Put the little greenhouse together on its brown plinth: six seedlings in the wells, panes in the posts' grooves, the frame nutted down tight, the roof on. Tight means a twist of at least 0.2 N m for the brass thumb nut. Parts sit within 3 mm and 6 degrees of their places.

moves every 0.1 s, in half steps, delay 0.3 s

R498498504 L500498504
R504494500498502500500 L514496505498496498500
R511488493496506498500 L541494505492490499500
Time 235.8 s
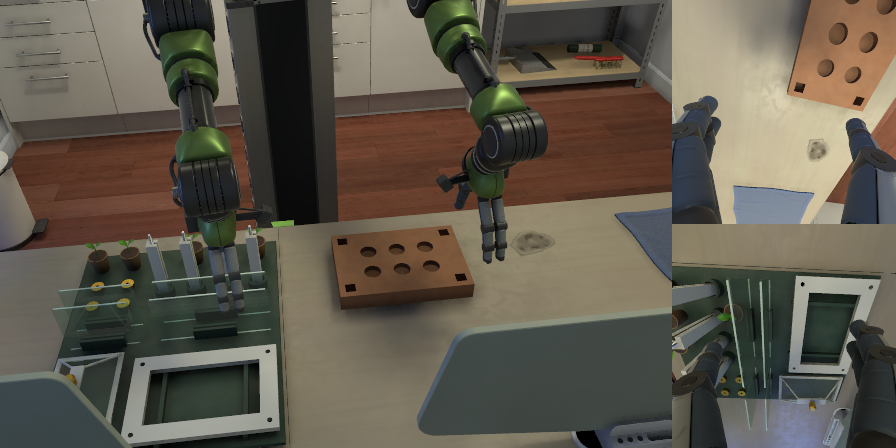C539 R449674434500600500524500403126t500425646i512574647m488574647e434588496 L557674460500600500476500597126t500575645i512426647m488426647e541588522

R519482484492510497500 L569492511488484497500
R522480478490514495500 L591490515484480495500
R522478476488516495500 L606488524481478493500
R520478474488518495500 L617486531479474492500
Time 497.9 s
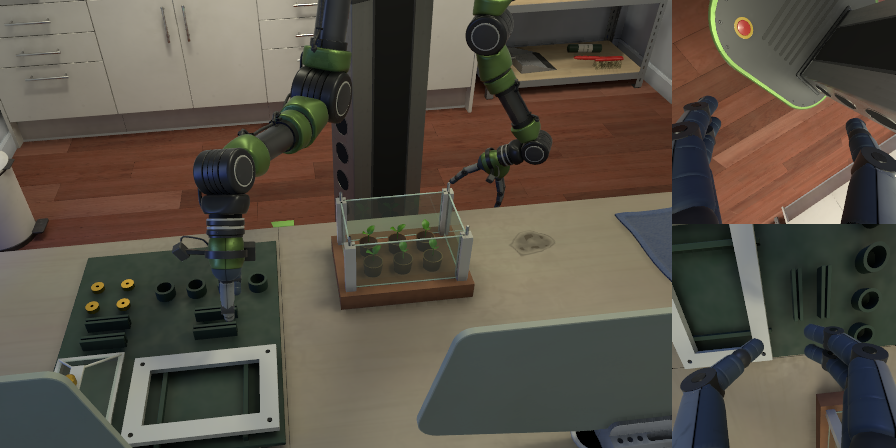C539 R444693432493600503490496599042t500470645i512529647m488529647e485640525 L595770617469594514414466538126t500575645i512426647m488426647e590648620

R472514478
R487504491
hold
R500498502498500500500
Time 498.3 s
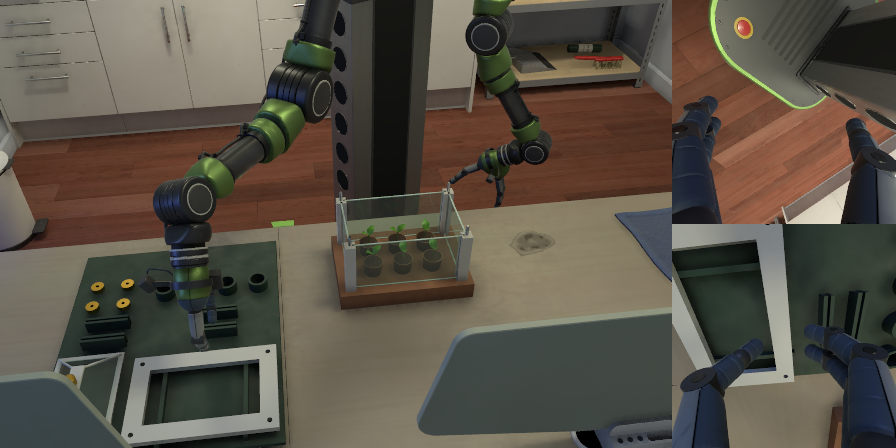C539 R436699424500600501490499599042t500470645i512529647m488529647e477634515 L595770617469594514414466538126t500575645i512426647m488426647e590648620

hold
hold
R500512502
R499528502
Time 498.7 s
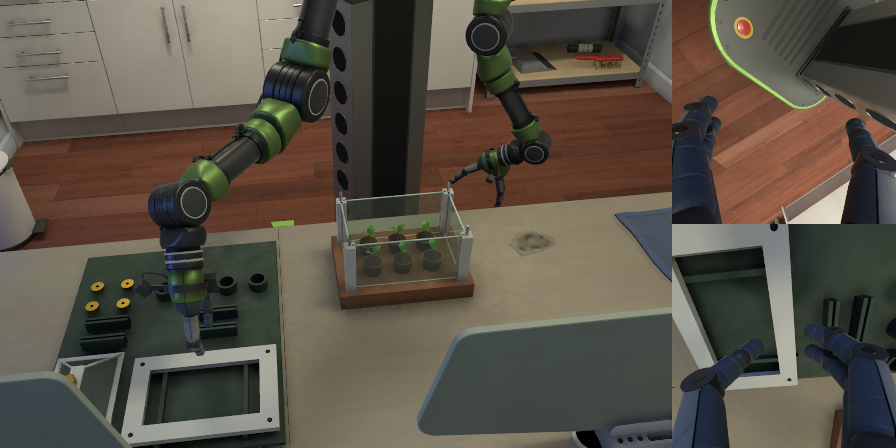C539 R436699423500600500489500599042t500470645i512529647m488529647e477633515 L595770617469594514414466538126t500575645i512426647m488426647e590648620

R499542502
R499548502
R499550502
R499548502
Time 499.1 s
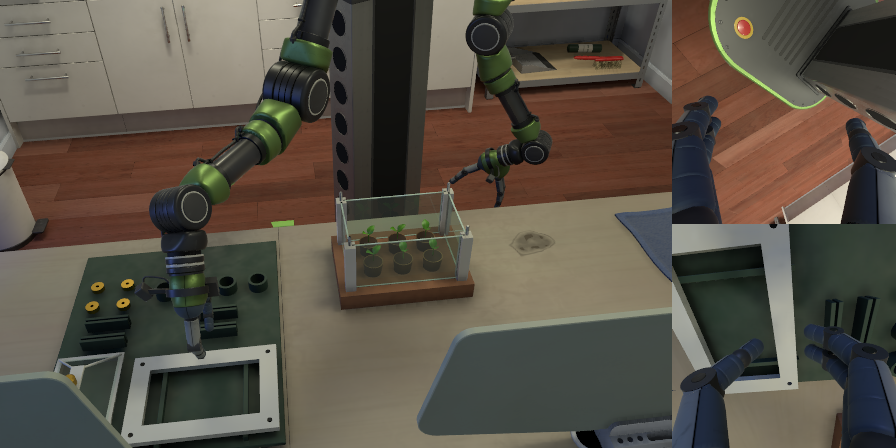C539 R435703423500600500489500599042t500470645i512529647m488529647e477633514 L595770617469594514414466538126t500575645i512426647m488426647e590648620

R500540502
R500530502
R500518502
R500506502
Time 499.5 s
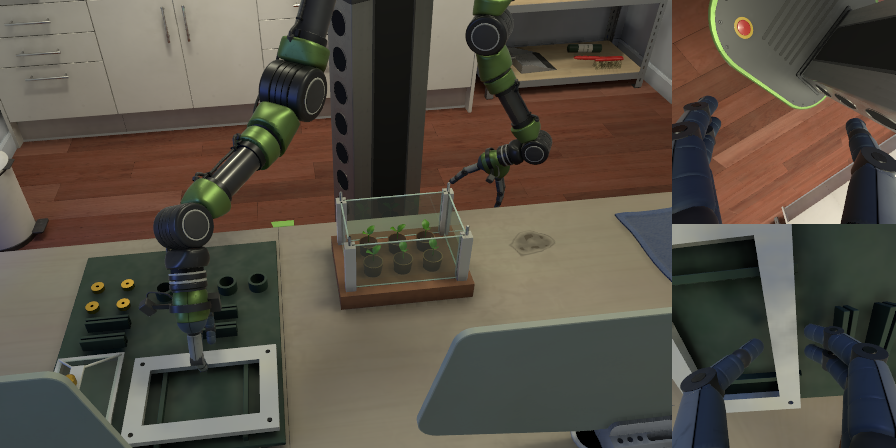C539 R435712423500600500490500599042t500470645i512529647m488529647e475631512 L595770617469594514414466538126t500575645i512426647m488426647e590648620

hold
hold
hold
hold
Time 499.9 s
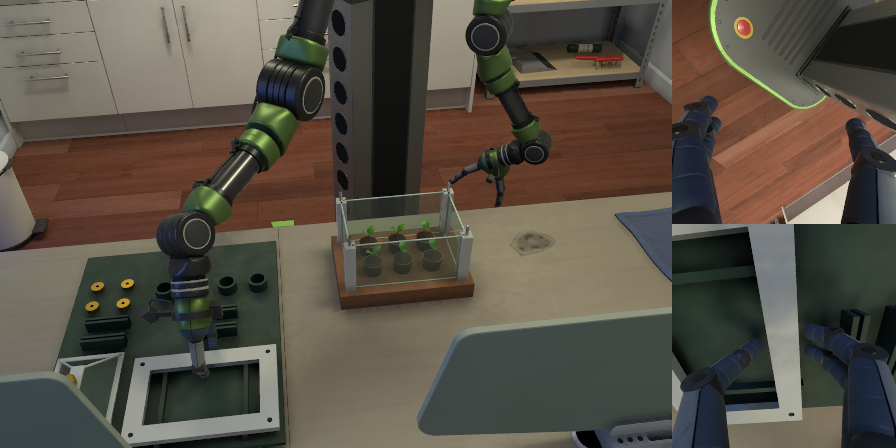C539 R435714423500600500489500599042t500470645i512529647m488529647e475630511 L595770617469594514414466538126t500575645i512426647m488426647e590648620

Rt500508500i500491500m500491500
Rt500503500i500498500m500498500
Rt500511497i500491498m500491498
Rt500505500i500494500m500494500
Ri500495500m500495500
Rt500503500i500498500m500498500
Rt500513495i500490496m500490496
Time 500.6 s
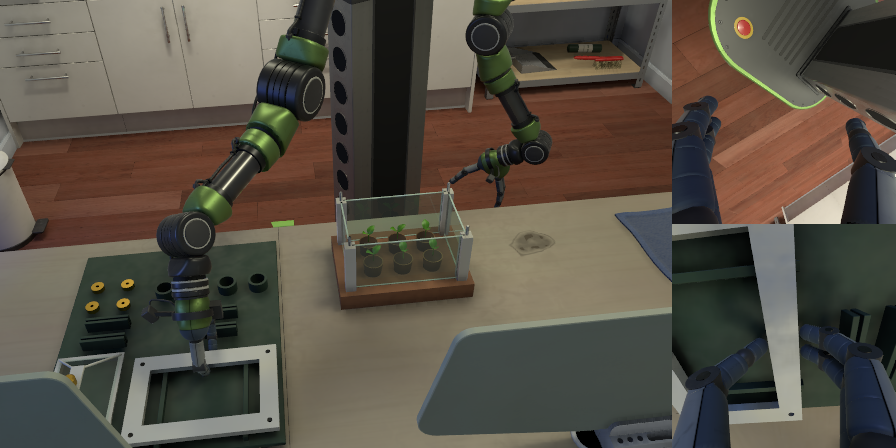C539 R435714423500600500489500599029t500477644i512523646m488523646e475630511 L595770617469594514414466538126t500575645i512426647m488426647e590648620

Rt500523489i500482493m500482493
Rt500525488i500481492m500481492
Rt500525488i500479492m500479492
hold
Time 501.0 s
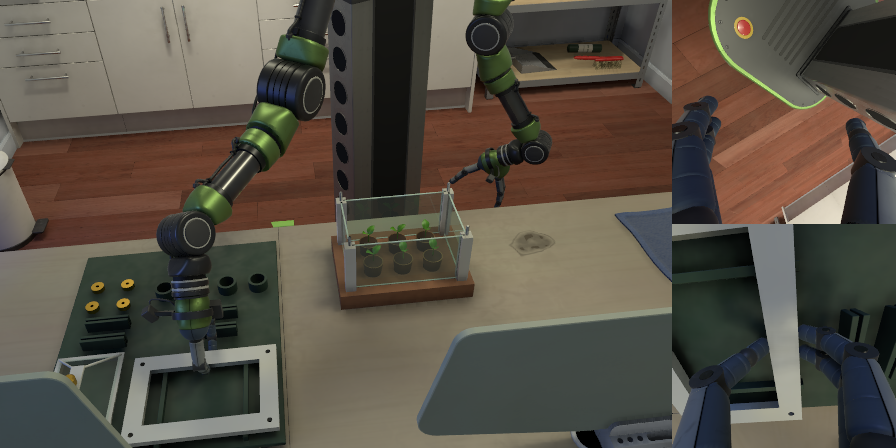C539 R435714423500600500489500599025t500479645i512521646m488521646e475630511 L595770617469594514414466538126t500575645i512426647m488426647e590648620

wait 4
R500494502
hold
hold
hold
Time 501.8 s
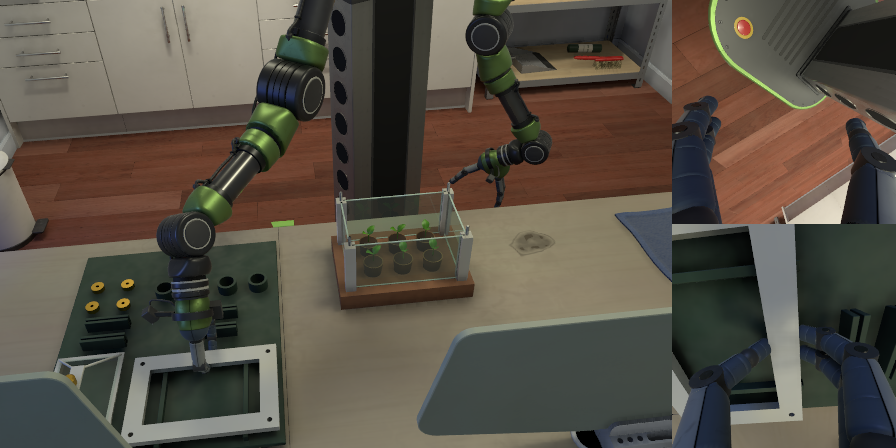C539 R435714423500600500489500599024t500480644i512521646m488521646e475630511 L595770617469594514414466538126t500575645i512426647m488426647e590648620

R500476502
R500454502
R500424502
R501402504
R501382504500500498500
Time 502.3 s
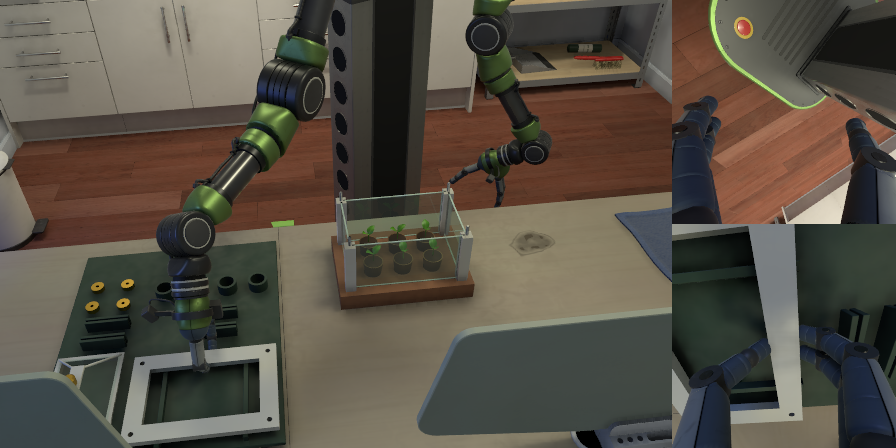C539 R435713423500600500489500599024t500480644i512521646m488521646e475631512 L595770617469594514414466538126t500575645i512426647m488426647e590648620

R500370502
R500364502
R499366502
R499378502
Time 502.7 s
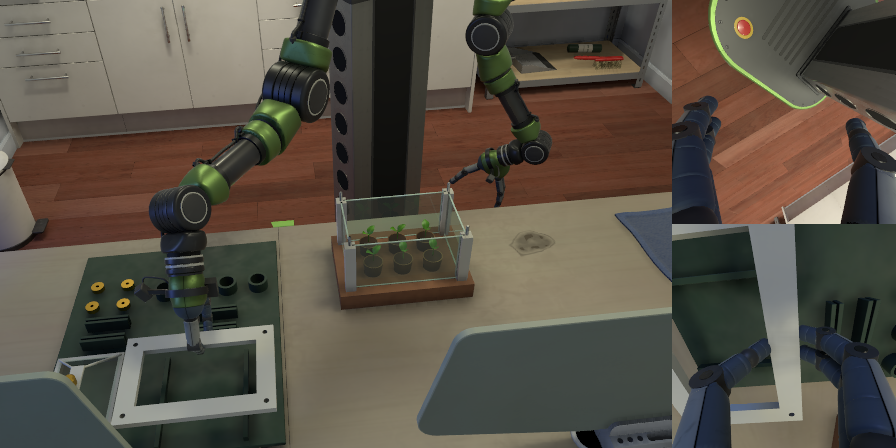C539 R435696423500600500489500599024t500480644i512521646m488521646e477633515 L595770617469594514414466538126t500575645i512426647m488426647e590648620

R499396504
R501432504
hold
hold
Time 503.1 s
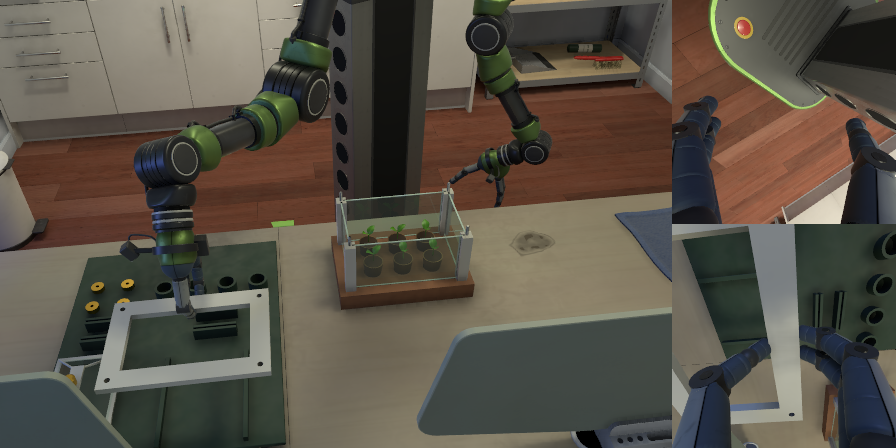C539 R435675423500600500489500599024t500480644i512521646m488521646e476632514 L595770617469594514414466538126t500575645i512426647m488426647e590648620

R500494502
hold
hold
B499503500
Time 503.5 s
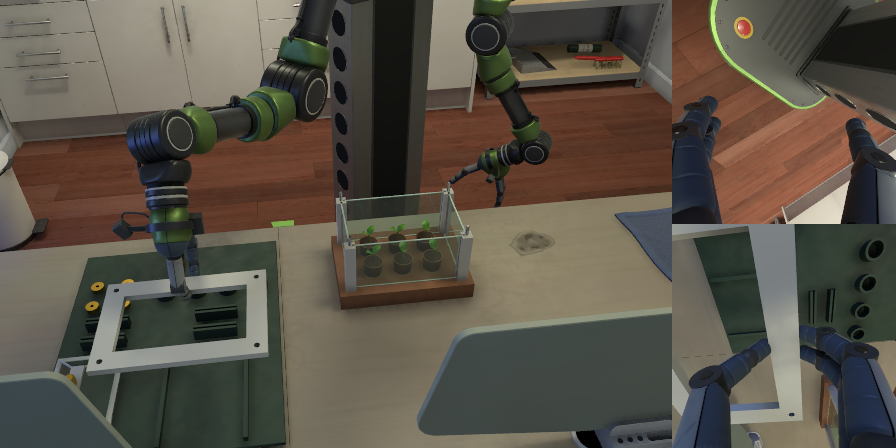C539 R435669423500600500489500599024t500480644i512521646m488521646e476632513 L595770617469594514414466538126t500575645i512426647m488426647e590648620

B498511500
B496523500
B493535500
B491545500
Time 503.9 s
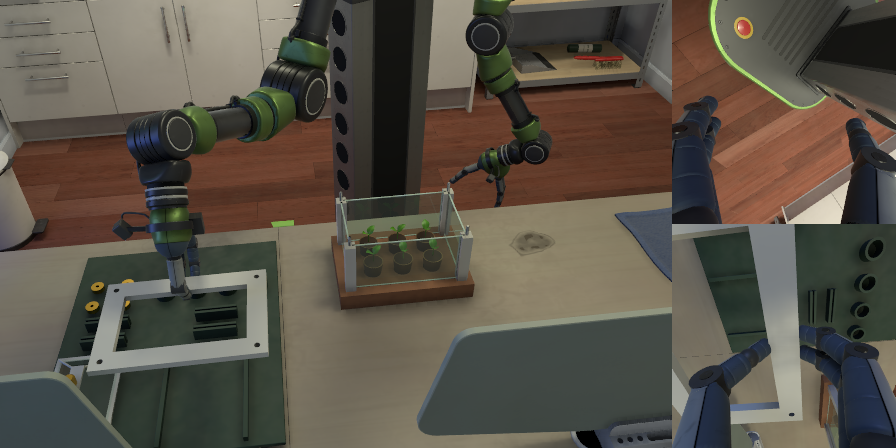C539 R436669424501600501489499599024t500480644i512521646m488521646e477632515 L596769618469594514414466537126t500575645i512426647m488426647e592648621

B490553500
B489559500
R498498500498500500500 B488562500
B488563500
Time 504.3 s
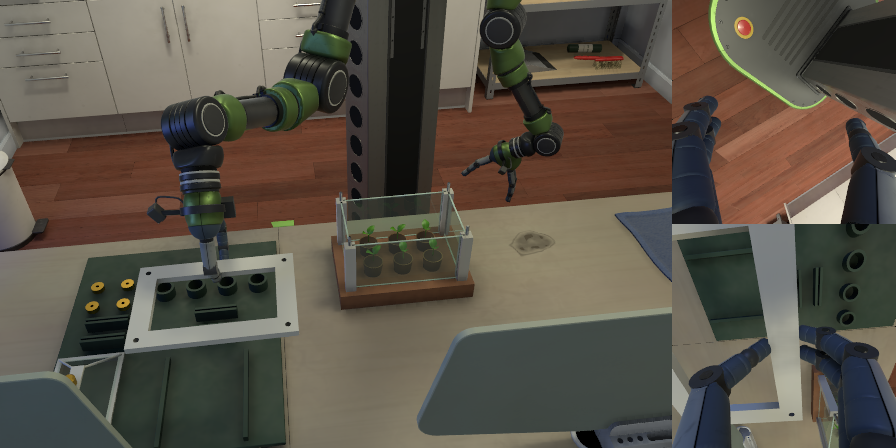C539 R450668438500600500489500599024t500480644i512521646m488521646e491632528 L611770631469594513414466538126t500575645i512426647m488426647e606648634

B489561500
R500498502 B490556500
B491549500
B492541500
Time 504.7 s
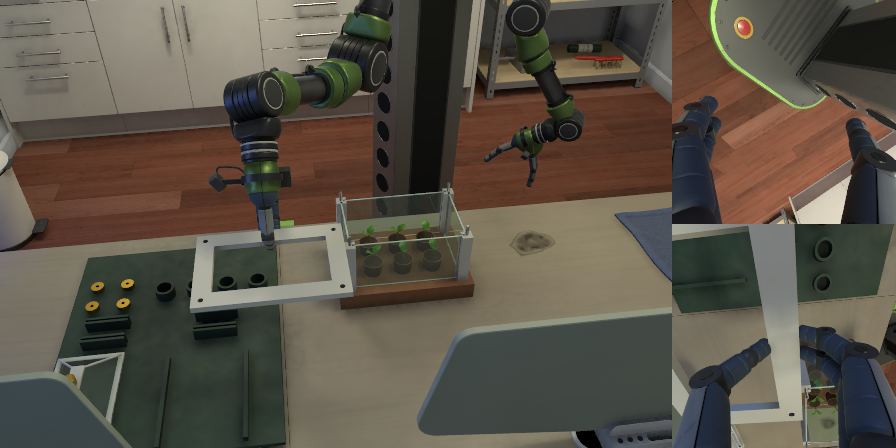C539 R471668456500600500489500599024t500480644i512521646m488521646e511632546 L631770650469594514414466538126t500575645i512426647m488426647e626648653

B494531500
B496519500
hold
hold
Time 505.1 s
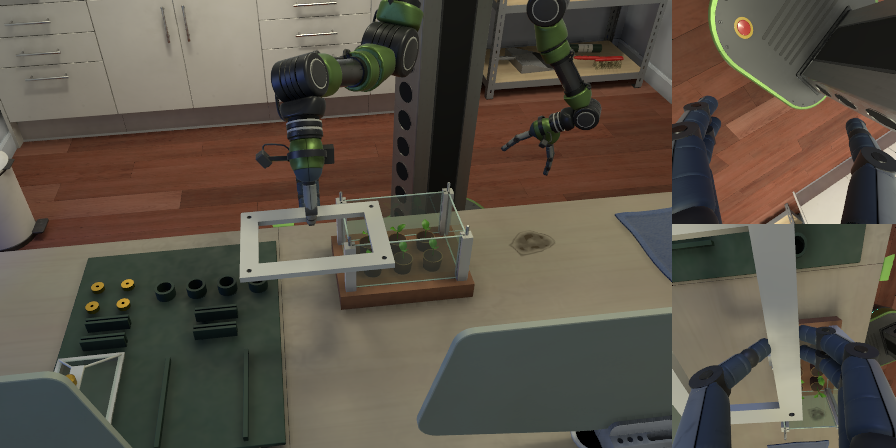C539 R485668469500600500489500599024t500480644i512521646m488521646e525632559 L645770663468594513414466538126t500575645i512426647m488426647e640648665

R498504499 B500500500
R513498513
R537490534498500500500
R562486553496500501500
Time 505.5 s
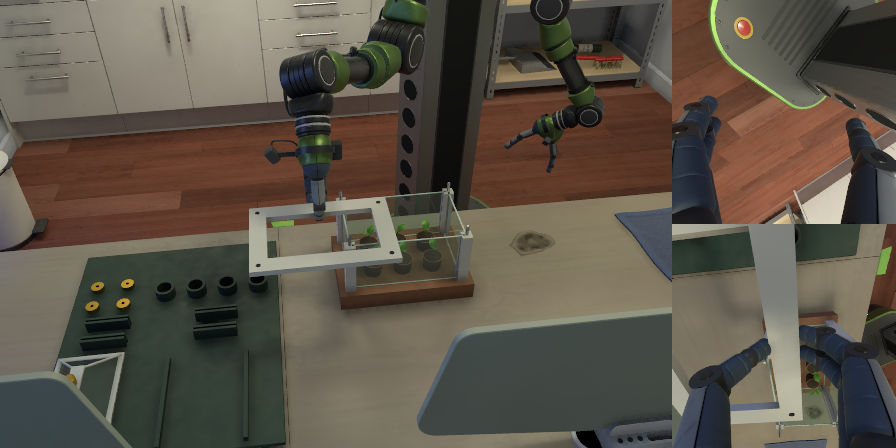C539 R485669470500600500489500599024t500480644i512521646m488521646e527632560 L646770663469594514414466537126t500575645i512426647m488426647e641648666

R575492564
R587494572496500499500
R595494578
R600492583496500499500
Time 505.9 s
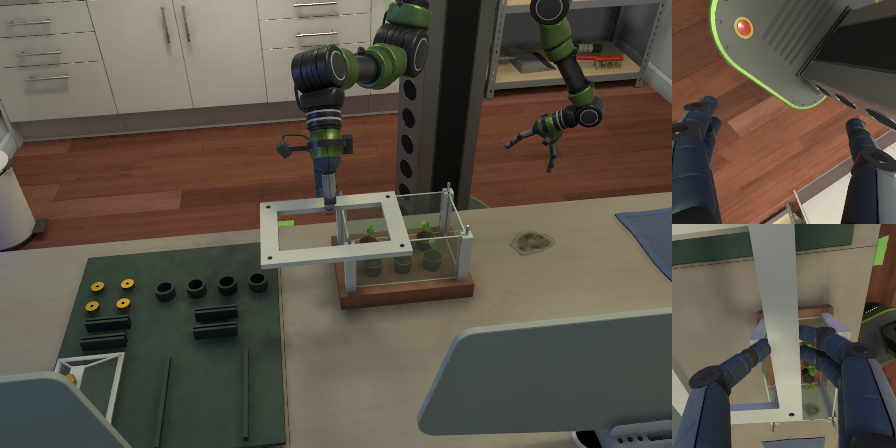C539 R494668477500600499489501599024t500480644i512521646m488521646e532637567 L646770664469594513414466538126t500575645i512426647m488426647e641648667

R603492586496500499500
R596498584
R586508574498500499500
R560526551
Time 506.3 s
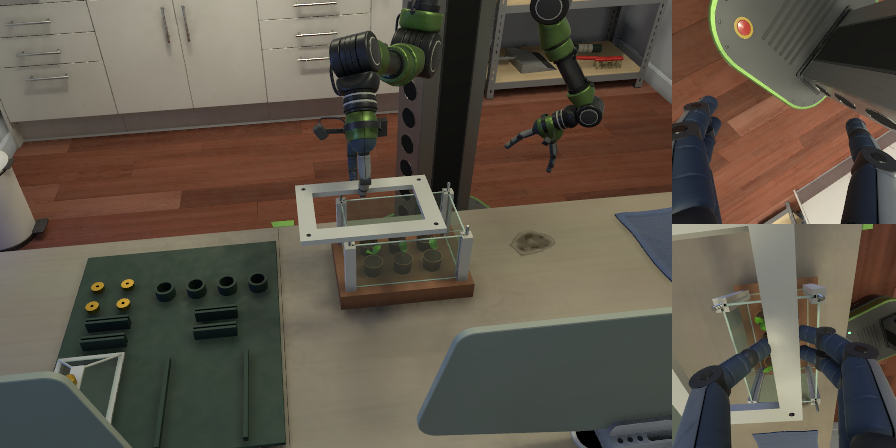C539 R511667490500600496490504599024t500480644i512521646m488521646e543644582 L646770664469594514414466538126t500575645i512426647m488426647e641648667

R536540530
R516534515
hold
R500504502
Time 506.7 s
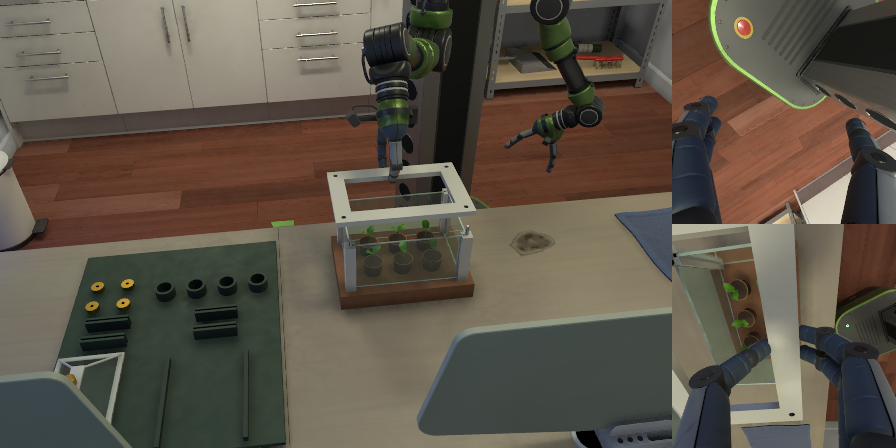C539 R522671500500600495490505599024t500480644i512521646m488521646e549647595 L646770664469594514414466538126t500575645i512426647m488426647e641648667

hold
hold
hold
R500500502
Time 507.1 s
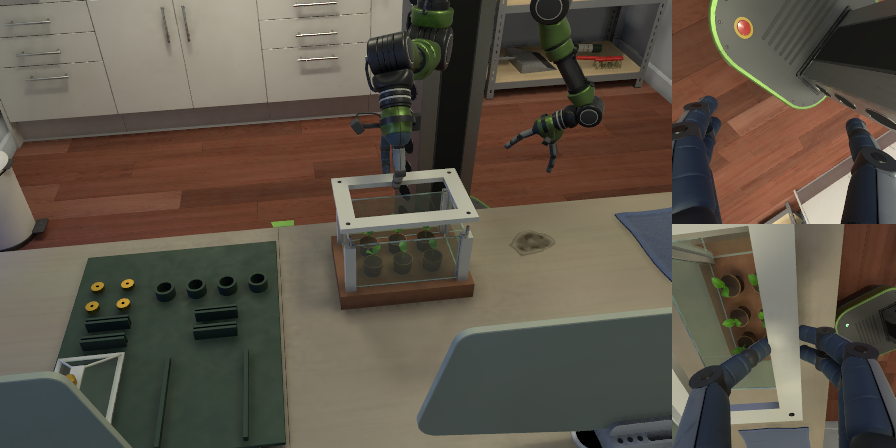C539 R523673500500600496490504599024t500480644i512521646m488521646e550647596 L646770664469594514414466538126t500575645i512426647m488426647e641648667

R503504503502500501500
R503508503
R503510503504500501500
R503512503
R503512503
